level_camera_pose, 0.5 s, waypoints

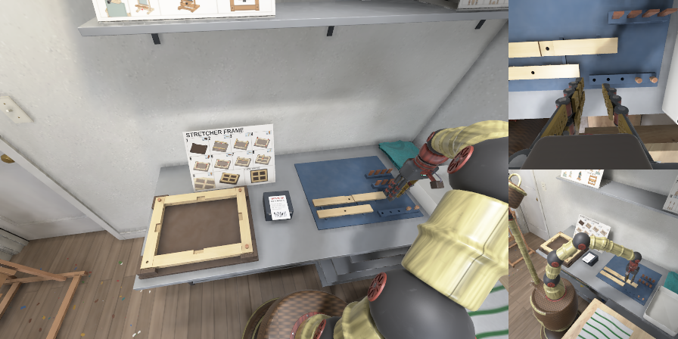R 579 668 457, -1 100 0, 99 1 13, 32. Base. Camera 1615, 0 75 66, 100 0 0
R645667364499600500599501513032 B500500500

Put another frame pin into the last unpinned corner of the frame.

R674681364500600500599500513032
